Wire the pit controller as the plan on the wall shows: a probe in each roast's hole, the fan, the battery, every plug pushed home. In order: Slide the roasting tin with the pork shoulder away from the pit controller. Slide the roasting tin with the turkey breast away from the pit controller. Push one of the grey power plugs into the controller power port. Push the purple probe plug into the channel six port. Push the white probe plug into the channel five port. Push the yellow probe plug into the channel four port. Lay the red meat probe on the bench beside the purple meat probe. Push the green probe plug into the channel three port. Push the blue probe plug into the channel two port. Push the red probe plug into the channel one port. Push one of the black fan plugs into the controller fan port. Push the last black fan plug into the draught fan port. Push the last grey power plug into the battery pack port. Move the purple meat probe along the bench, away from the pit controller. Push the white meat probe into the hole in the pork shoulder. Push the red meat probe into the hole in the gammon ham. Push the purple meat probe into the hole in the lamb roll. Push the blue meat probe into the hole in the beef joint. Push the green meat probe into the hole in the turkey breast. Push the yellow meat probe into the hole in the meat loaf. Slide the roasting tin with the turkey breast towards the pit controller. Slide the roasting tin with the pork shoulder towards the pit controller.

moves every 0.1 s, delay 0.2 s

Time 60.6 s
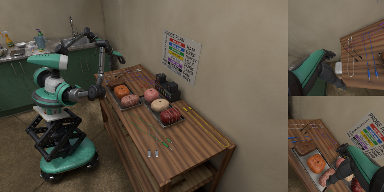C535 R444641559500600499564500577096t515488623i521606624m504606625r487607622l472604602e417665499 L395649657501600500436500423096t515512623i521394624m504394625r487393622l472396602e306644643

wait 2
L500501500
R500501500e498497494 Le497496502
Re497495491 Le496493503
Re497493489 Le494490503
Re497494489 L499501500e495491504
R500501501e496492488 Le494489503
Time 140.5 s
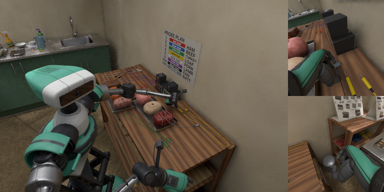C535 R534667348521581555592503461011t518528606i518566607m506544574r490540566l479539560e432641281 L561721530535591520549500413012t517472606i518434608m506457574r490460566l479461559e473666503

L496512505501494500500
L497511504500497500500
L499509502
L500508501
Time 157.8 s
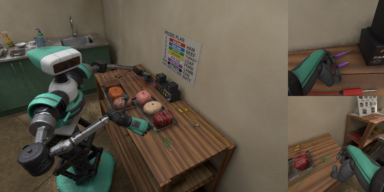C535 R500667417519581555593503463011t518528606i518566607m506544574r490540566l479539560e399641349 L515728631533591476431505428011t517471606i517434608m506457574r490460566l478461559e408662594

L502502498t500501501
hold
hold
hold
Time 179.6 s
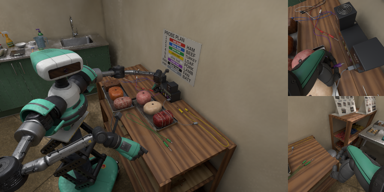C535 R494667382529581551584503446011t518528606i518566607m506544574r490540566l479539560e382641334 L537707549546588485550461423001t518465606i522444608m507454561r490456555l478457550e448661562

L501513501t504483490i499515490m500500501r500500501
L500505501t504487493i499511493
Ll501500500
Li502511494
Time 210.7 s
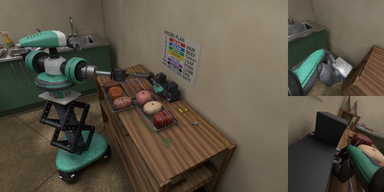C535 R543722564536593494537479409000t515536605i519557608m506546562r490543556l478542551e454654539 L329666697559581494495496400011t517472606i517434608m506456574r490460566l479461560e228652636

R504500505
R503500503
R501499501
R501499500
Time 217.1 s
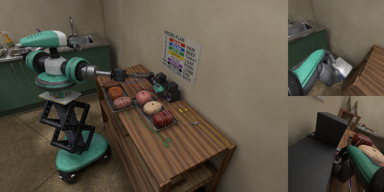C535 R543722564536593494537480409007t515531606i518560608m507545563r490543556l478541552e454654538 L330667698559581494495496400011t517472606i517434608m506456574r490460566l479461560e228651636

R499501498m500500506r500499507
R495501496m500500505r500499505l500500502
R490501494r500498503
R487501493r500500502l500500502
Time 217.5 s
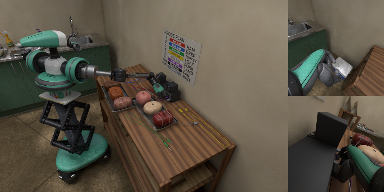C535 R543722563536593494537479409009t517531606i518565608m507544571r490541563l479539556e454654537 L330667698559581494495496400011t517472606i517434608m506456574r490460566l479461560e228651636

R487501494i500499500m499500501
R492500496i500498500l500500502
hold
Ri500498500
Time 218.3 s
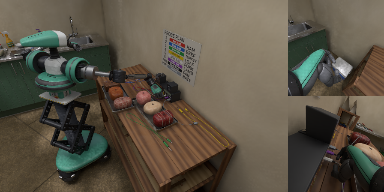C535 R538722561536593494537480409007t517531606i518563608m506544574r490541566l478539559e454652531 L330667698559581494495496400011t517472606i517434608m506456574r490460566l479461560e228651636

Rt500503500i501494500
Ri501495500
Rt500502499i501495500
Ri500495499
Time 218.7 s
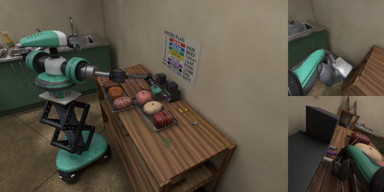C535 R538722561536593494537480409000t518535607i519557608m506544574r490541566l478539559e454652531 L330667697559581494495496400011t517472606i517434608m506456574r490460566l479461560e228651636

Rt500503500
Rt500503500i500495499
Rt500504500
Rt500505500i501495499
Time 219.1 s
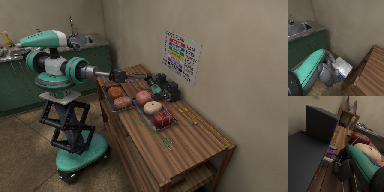C535 R538722561536593494537480409000t517537607i519552608m506544574r490541566l478539559e454652531 L330667697559581494495496400011t517472606i517434608m506456574r490460566l479461560e228651636

Ri500499499
Rt501504497i501495497
Rt501511493i502489492m500500497r500500497l501500498
Rt502513491i503486490
Ri503487491m500500497l501501497
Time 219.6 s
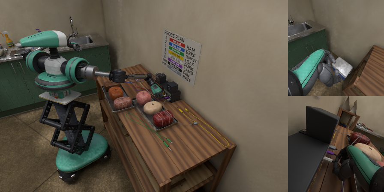C535 R538722561536593494537480409000t517539607i519552609m506544574r490541566l478539559e454652531 L330667697559581494495496400011t517472606i517434608m506456574r490460566l479461560e228651636

Rt502513492m500500497r499500497
R504499502t501511493m500500497l501500498
R507499503m500500497r500500497l500500498
R510500505t502513493i503488492m500500497r500500497l500500498
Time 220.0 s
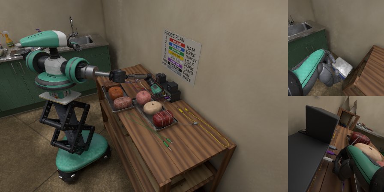C535 R538722561536593494537480409000t517540606i519550607m506544569r490541562l479540556e454652531 L330667697559581494495496400011t517472606i517434608m506456574r490460566l479461560e228651636

R512500506t503515491i503486490m500500497l500500498
R511501507t505518489i504484488m500500497r500501497l500501498
R508502505t507521485i504481485m500500497l500501498
R504502503t509523484i505480483m500501498r500501498l500501498
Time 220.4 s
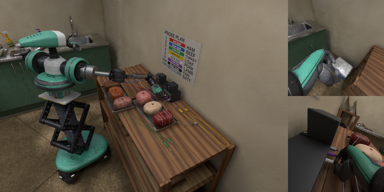C535 R540721561536593494537479409000t512539606i519551607m506544565r490541559l479540553e454653534 L329666697559581494495496400011t517472606i517434608m506456574r490460566l479461560e228651636

R501502502t509525481i505478481r500501498
R501502502m500501499l500501499
Rt509524482r499501499
Rr499501499
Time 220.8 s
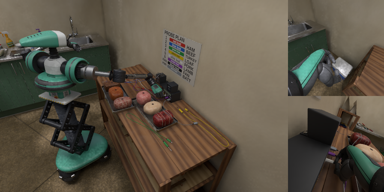C535 R540722561537593494537479409000t512540606i520551607m506545563r490542556l478541551e454653533 L330666697559581494495496400011t517472606i517434608m506456574r490460566l479461560e228651636

hold
Rr500501500
R501502502t507517489i503486488m500500502r500499502l500499501
R500500502t506502497i500502497m500499506r500498506l501499502
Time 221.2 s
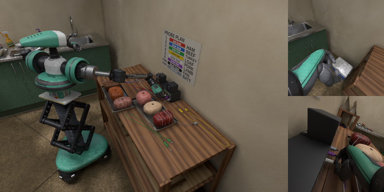C535 R539722561537593494537480409000t512540606i520550607m506545563r490543556l478542551e454653533 L329666697559581494495496400011t517472606i517434608m506456574r490460566l479461560e228651636

R498495502t505490501i498513500m500497508r500498508l501498507
R497486502t505487503i498515501m500499508r500499507l501499505
R496472501t504487503i498514502m500500505l500499503
R494461501500499501500t501495500i499505501m500501503r500500502l500500502
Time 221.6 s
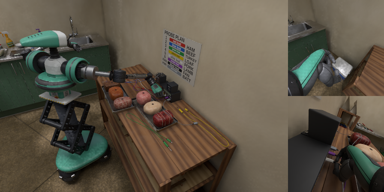C535 R539720562536593494537480409004t517533607i518561607m506543571r490540564l479540557e454652531 L330667698559581494495496400011t517472606i517434608m506456574r490460566l479461560e228652636

R494453507500495501500m500500502
R495449515501491502500t499502499i500498500r500500501
R496447522502486502500l500500501
R496447525502484502500
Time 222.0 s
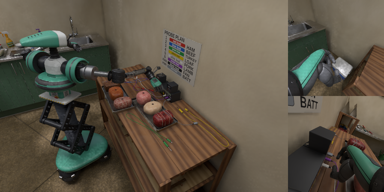C535 R537702565535593497543481412012t518528607i517567608m506543574r490540566l478540558e453648525 L330666697559581494495496400011t517472606i517434608m506456574r490460566l479461560e228651636

R495450529502482502500
R494453533502482503500
R494462540503482503500
R492472547503482503500
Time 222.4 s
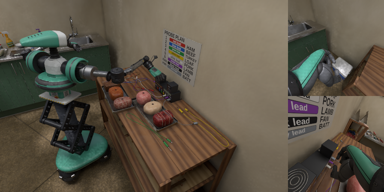C535 R535681577531595508564485424011t517529607i517566608m506543574r490540566l478540559e452646523 L330667697559581494495496400011t517472606i517434608m506456574r490460566l479461560e228651636

R491485554503482502500e504493520
R491494556503482502500e504493522
R491499557503482502500e503494524
R490501554502483502500
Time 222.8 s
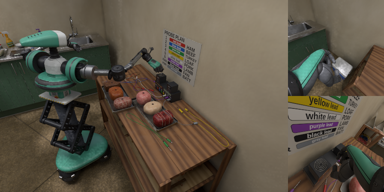C535 R531673598524595519581491442011t517529607i517566608m506543574r490540566l478540559e454643530 L330666698559581494495496400011t517472606i517434608m506456574r490460566l479461560e228651635

R492499546502485502500
R494500534502489502500
R497500518502494501500
hold
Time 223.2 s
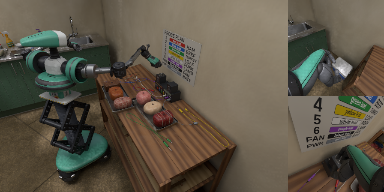C535 R528673617517595525592495460011t517529607i517566608m506543574r490540566l478540559e454642540 L330667698559581494495496400011t517472606i517434608m506456574r490460566l479461560e228651636

hold
R500500499
hold
B498498500
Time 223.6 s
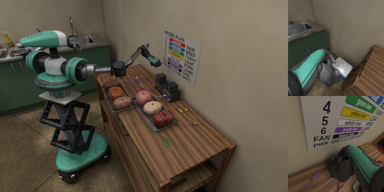C535 R527673619516595527592495462011t517529607i517566608m506543574r490540566l478540559e455642540 L330667697559581494495496400011t517472606i517434608m506456574r490460566l479461560e228651636

B496496501
B493492502
R500500498500500500500 B490489503
B486485503
R501500498 B483483504
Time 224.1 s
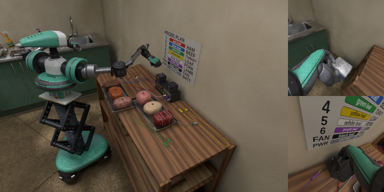C535 R528673617516595527592495462011t517529607i517566608m506543574r490540566l478540559e456642538 L330667695559581494495496400011t517472606i517434608m506456574r490460566l479461560e230651632

B480480505
B477477506
B475473507
B472471507
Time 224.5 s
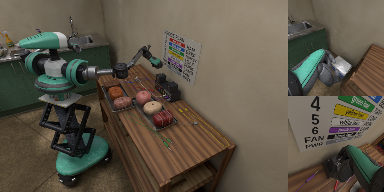C535 R531673610516595527593495463011t517529607i517566608m506543574r490540566l478540559e461642529 L333667686559581494496496400011t517472606i517434608m506456574r490460566l479461560e233651620

B470469507
B468466508
B466464509
B464462509
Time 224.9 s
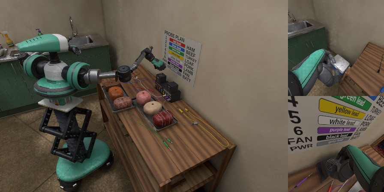C535 R537674598515595527594495465011t517529607i517566608m506543574r490540566l478540559e468642516 L337667670559581496498496400011t517472606i517434608m506456574r490460566l479461560e238651602

B463461509
B462459510
B460459510
B459458510
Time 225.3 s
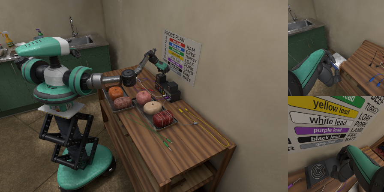C535 R544673584514595528594495468011t517529607i517566608m506543574r490540566l478540559e478642500 L342667651559581497501496400011t517472606i517434608m506456574r490460566l479461560e246651580

B459457510
B459457511
B459457511
B459457510
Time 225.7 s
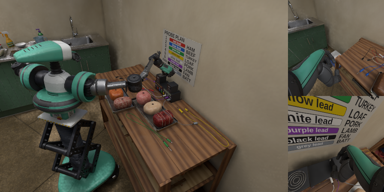C535 R553673569514595528595495470011t517529607i517566608m506543574r490540566l478540559e489642482 L349667629559581499504496400011t517472606i517434608m506456574r490460566l479461560e255651556

B460457510
B461458510
B462460510
B463461509
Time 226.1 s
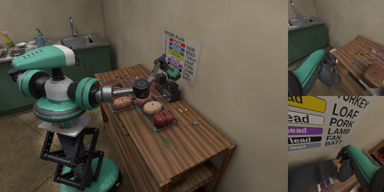C535 R562673554513595528596495473011t517529607i517566608m506543574r490540566l478540559e501642465 L357666608559581501507496400011t517472606i517434608m506456574r490460566l479461560e265651532

B464463509
B466464509
B468466508
B470468508
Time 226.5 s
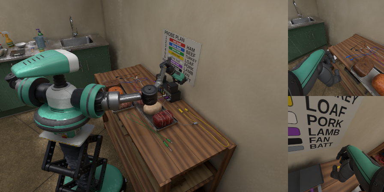C535 R571674540512595529597495476011t517529607i517566608m506543574r490540566l478540559e511642451 L364667589559581502509496401011t517472606i517434608m506456574r490460566l479461560e274651511

B472471507
B475474507
B477477505
B480480505
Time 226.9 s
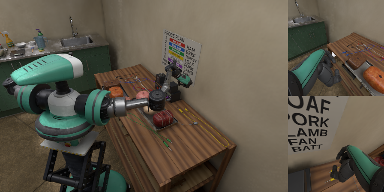C535 R578674529511595529597495478011t517529607i517566608m506543574r490540566l478540559e520642439 L370666574559581504511496401011t517472606i517434608m506456574r490460566l479461560e281651495

B483482504
B486485504
B489489503
B493493502
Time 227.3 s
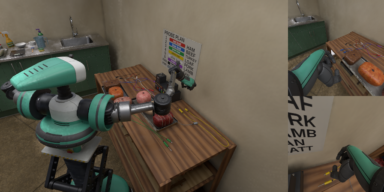C535 R583673522511595529598495479011t517529607i517566608m506543574r490540566l478540559e526642432 L374666564559581504513496401011t517472606i517434608m506456574r490460566l479461560e286651484

B496496501
hold
hold
hold
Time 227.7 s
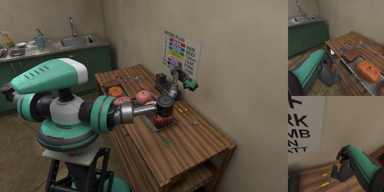C535 R584673520511595529598495480011t517529607i517566608m506543574r490540566l478540559e527642430 L376666561559581505513496401011t517472606i517434608m506456574r490460566l479461560e287651481

hold
hold
R500506499501495501500
R500513499501490501500
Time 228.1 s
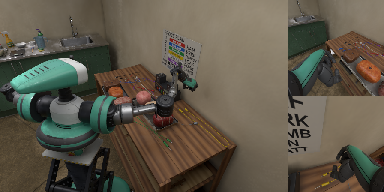C535 R584673520511595529598495480011t517529607i517566608m506543574r490540566l478540559e527642430 L376667561559581505513496401011t517472606i517434608m506456574r490460566l479461560e287651482

R501521498501485502500
R500524499502482503500
R500526498503481504500
R500526498503480503500
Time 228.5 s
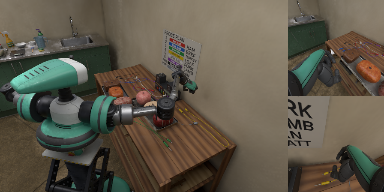C535 R584681520503595532600498498011t517529607i517566608m506543574r490540566l478540559e528644424 L375667561559581505513496401011t517472606i517434608m506456574r490460566l479461560e287651482

R501527499503480503500
R501527499502480503500
R500527499502480503500
R501527499502480503500
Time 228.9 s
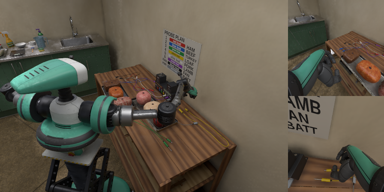C535 R583692520489593534597502526011t517529607i517566608m506543574r490540566l478540559e529646419 L375667561559581505513496401011t517472606i517434608m506456574r490460566l479461560e287651482

R501528499503480503500
R501529499503482503500
R501534499502489502500
R500539500
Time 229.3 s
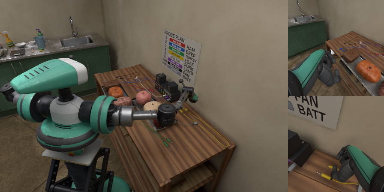C535 R583703520476592532586505551011t517529607i517566608m506543574r490540566l478540559e528649419 L375667561559581505513496401011t517472606i517434608m506456574r490460566l479461560e287651482

R500537500500499500500
R500528499
R500515499
hold
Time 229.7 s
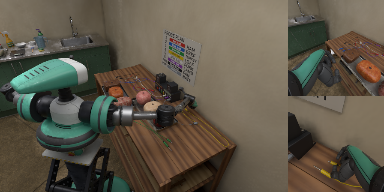C535 R583718520474591531583505555011t517529607i517566608m506543574r490540566l478540559e528652423 L376667561559581505513496401011t517472606i517434608m506456574r490460566l479461560e287651482

hold
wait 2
R504506499
R508513498
R509518498500499500500
